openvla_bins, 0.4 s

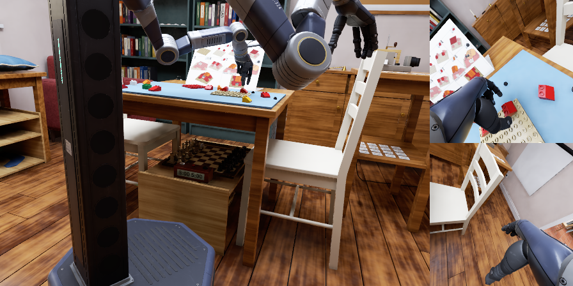R 359 -248 807, -6 95 30, 90 -8 42, 96, tips 15 -12 123, 21 106 124, 4 106 125, -13 107 122, -28 104 102. L 142 -279 1352, -6 95 30, -41 25 -88, 33, tips 15 -14 124, 15 -79 125, 7 -44 69, -10 -41 61, -22 -40 54. Base. Camera 912, 5 -95 -30

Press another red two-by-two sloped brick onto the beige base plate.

128 128 128 128 128 128 255 128 128 128 128 128 128 128 128 128 128 128 128 128 128 128 169 134 105 124 203 152 87 128 128 128 128 128 128 128 129 131 128 128 130 127 127 128 128 128 128
